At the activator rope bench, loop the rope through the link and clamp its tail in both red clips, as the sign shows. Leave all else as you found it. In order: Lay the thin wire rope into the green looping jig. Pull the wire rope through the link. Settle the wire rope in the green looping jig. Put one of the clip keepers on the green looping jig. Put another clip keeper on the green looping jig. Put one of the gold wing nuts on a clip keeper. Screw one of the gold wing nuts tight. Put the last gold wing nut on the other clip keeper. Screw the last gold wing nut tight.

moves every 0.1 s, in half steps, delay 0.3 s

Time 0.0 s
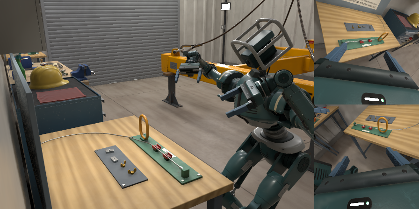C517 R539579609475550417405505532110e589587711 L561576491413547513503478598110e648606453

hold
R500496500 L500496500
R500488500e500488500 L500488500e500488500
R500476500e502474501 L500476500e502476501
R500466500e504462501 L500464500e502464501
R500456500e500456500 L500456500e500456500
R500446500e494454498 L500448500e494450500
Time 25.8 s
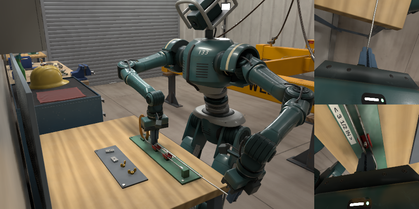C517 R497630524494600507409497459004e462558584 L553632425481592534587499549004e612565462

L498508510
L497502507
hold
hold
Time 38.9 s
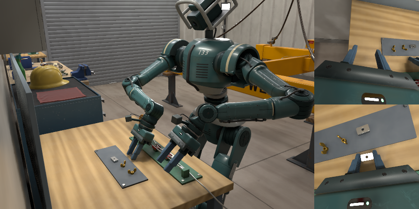C517 R473632502453584473454502589035e468578587 L502609445434571477467499594054e614565462

hold
R500488500
R502472501
R518448505501500498500
R539436515504498495500
R575438529507496492500
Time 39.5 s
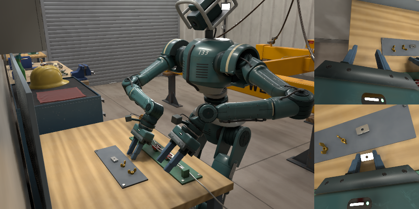C517 R473630502453584473454502589035e467577587 L502609445434571477467499594054e614565462

R601452539509496488500e503476480
R601476539508496490500e507476477
R581496533507496492500e509478476
R548516521507498494500e506484483
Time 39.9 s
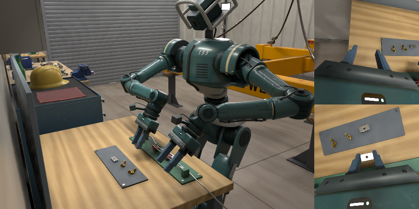C517 R484619507457587475452502588035e466573585 L502609445434571477467499594054e614565462

R522524510503500497500e503494493
hold
R502506501
hold
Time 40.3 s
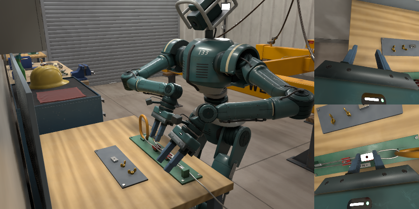C517 R498619513462590478450500587035e468569581 L502609445434571477467499594054e614565462

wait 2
R497502501
R495506502
R497510501
R497510501
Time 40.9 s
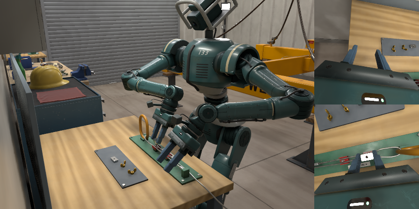C517 R499620513462590478450500587035e467570582 L502609445434571477467499594054e614565462

R500510500
R498512499
R498512499
R498512499
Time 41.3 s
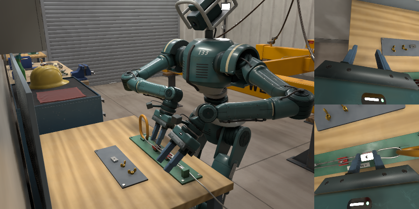C517 R498622514462590478450500587035e467571582 L502609444434571477467499594054e614565462

R498512499
R498510499
R498510499
R498510499
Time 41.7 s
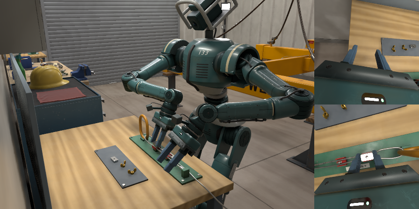C517 R498625514462590478450500587035e468572582 L502609445434571477467499594054e614565462

R498512499
R498500499
hold
hold
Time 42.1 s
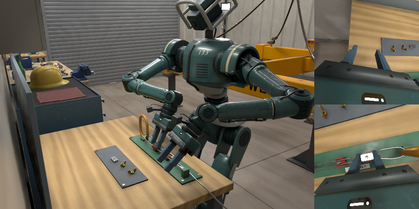C517 R498625514462590477450501587035e468572583 L502609445434571477467499594054e614565462

hold
hold
hold
R498500499500500500515
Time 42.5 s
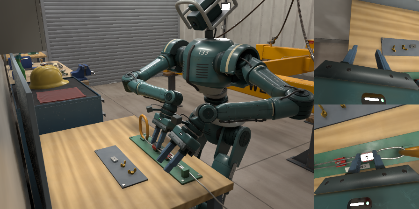C517 R498625514462590478450500587035e468572582 L502609445434571477467499594054e614565462

hold
hold
hold
R500496500
R500486500
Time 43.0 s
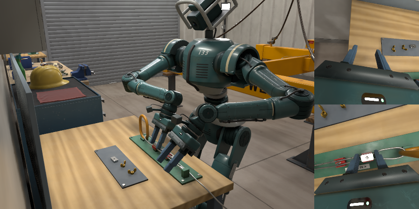C517 R498625513462590478450500587050e468572583 L502609445434571477467499594054e614565462

R502470501500500500504 L499500502
R499446502 L492500510
R487428506499498502500 L482502523501498498500
R449428517496490505500 L465502542501494498500
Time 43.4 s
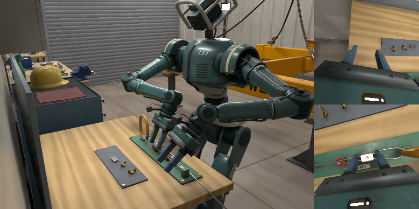C517 R498623514462590478450500587050e467571582 L502609445434571477467499594054e614565462

R411438530493484508500 L450504564501492496500
R389444539492482510500 L433506586502490494500
R383450543490480509500 L422508596502486494500
R384460550490482509500 L419510600502486494500
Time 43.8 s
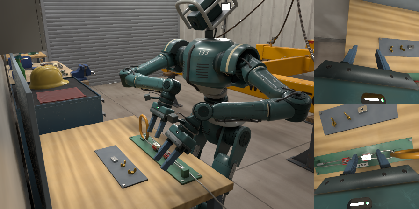C517 R488608517460588473445501583054e460563590 L495609453435572475463499593054e607571462

R385470559492484510500 L421516600502486494500e378544528
R391482567495486509500 L420520602502488494500
R398494575496490505500 L421522600502488494500
R403506580497492503500e504492624 L421526600502486494500
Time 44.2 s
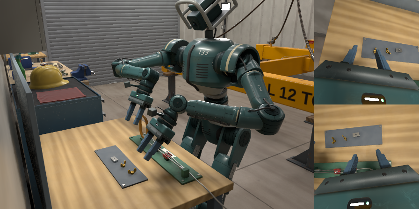C517 R466600525458583463435501576054e450557615 L481611471440575471455499589054e582582466

R406512584497494503500e514492621 L426528592501488496500e393510560
R407514586496494505500e522494616 L439536571501490496500e418488541
R410514583497494503500e529494603 L456538541501494498500e444478523
R420512574497496503500e530494584 L475536516e474488511
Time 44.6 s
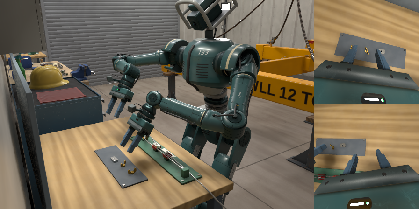C517 R444599541458580458429500571054e450555642 L464615492446578467446499584054e557587477

R431510561497496503500 L487528501502500501500
R453508544
R470504527 L501506498
R487502512
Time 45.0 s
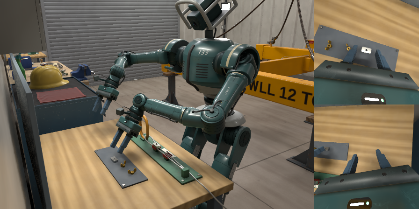C517 R424602559458578454426500568054e455554660 L455623500449578465443500582054e550585481

L500500500
R500500500500500500500
hold
L500500500
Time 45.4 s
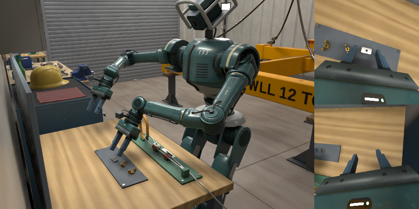C517 R420603562458578454426500567054e457554663 L455624500448578465443499583054e550585481

hold
hold
L498500499
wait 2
L499502502500500500494
L497508501499502502500
L496516500499504502500
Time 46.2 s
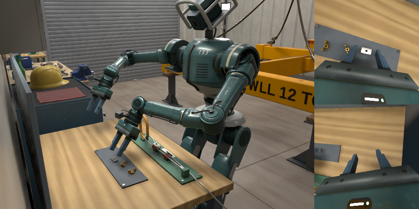C517 R420603562458578454426500567054e457554663 L455624500448578465444499583054e550585481

L493526497499504502500
L493530497499504504500
L494528498499504502500
L496520499
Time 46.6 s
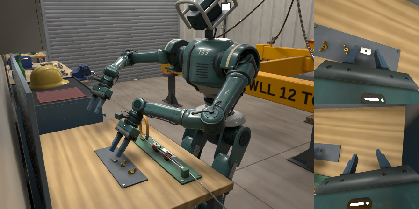C517 R420603562458578454426500567054e457554663 L454626500447578466445499584048e550586481

L498512499
hold
hold
L500502500502500501460
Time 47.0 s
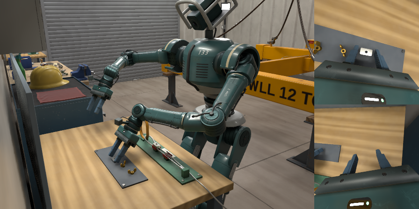C517 R420603562458578454426500567054e457554663 L453631499446577467447499585048e551588482

L500502500502500501460
L500502500500500500460
L497502503500500500463
hold
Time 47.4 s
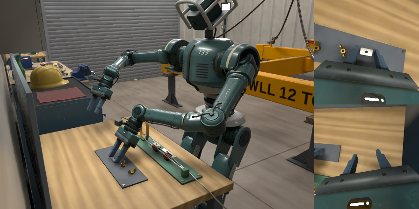C517 R420603562458578454426500567054e457554663 L453631499445577467447498585036e551588482

hold
hold
hold
L500490500
L502476501
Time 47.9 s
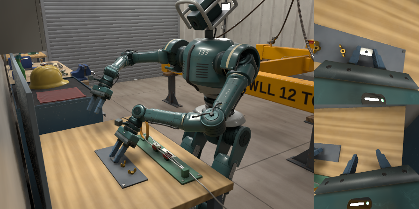C517 R420603562458578454426500567054e457554663 L453631499445577467447498584035e551588482

L515454499
L539446500501502498500
L579452500502502494500
L613462501503504493500
L631474499503504493500
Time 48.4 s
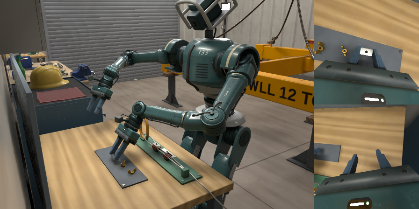C517 R420603562458578454426500567054e457554663 L455625499445577467447498585035e553585479

L631482499503502493500
L631492499503502493500
L625498499504504491500e596480466
L608504499503502493500e585478475
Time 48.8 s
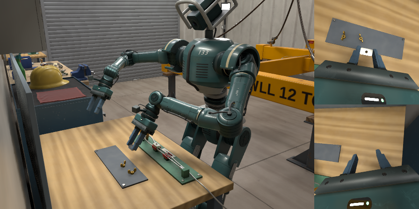C517 R420603562458578454426500567054e457554663 L482617499448580470449499586035e571584469

L581512501502502494500
L546520503
L521524502
L506516502
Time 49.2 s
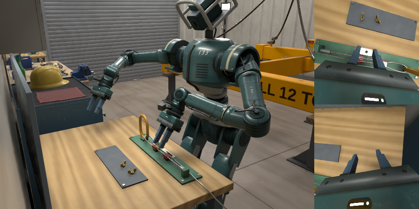C517 R420603562458578454426500567054e457554663 L505618499451583473451499587035e589580464

hold
hold
L500500500
hold
